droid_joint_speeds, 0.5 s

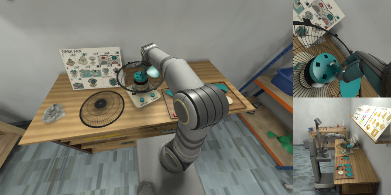R joints -27 5 -16 97 -10 41 15, 528 81 202, 1 -3 -100, 100 1 1, 4, tips 13 27 104, 13 50 105, 5 37 53. Torso joints 492. Base. Head -9 53. Camera 13 148 607, 60 -9 -79, -15 -99 0

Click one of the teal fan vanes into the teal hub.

[-0.08, -0.01, -0.01, 0.05, -0.24, 0.02, 0.40, 1.00, 0.000, 0.000, 0.000, 0.000, 0.000, 0.000, 0.000, 0.000, 0.000, 0.000, 0.000, 0.000, 0.000, 0.00, 0.00]
